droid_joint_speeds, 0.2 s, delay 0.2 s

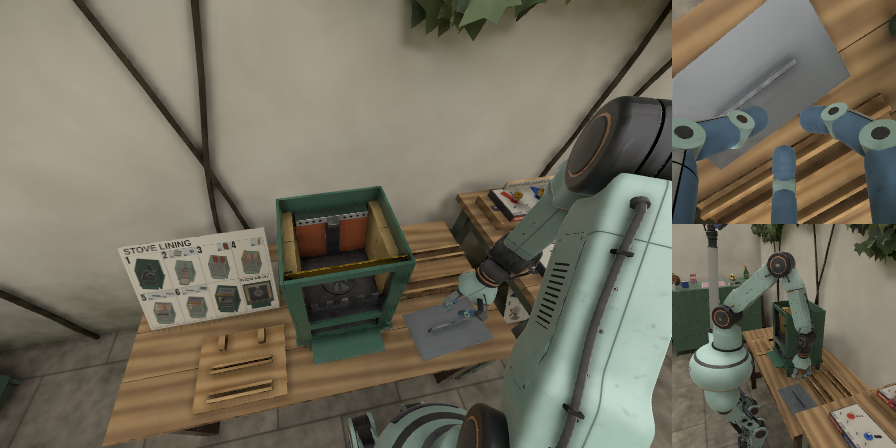R joints 38 37 123 28 26 -94, 286 -203 153, -4 20 -98, 87 49 6, 27, tips 0 -21 147, 18 11 146, -19 11 146. Torso joints 287. Base. Head -10 49. Camera 48 196 875, 64 -12 -76, -18 -98 0

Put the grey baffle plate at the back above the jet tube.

[0.05, 0.36, -0.11, 0.46, -0.27, 0.15, 0.81, 0.000, 0.000, 0.000, 0.000, 0.000, 0.000, 0.000, 0.000, 0.000, 0.000, 0.000, 0.000, 0.00, 0.00, 0.00]
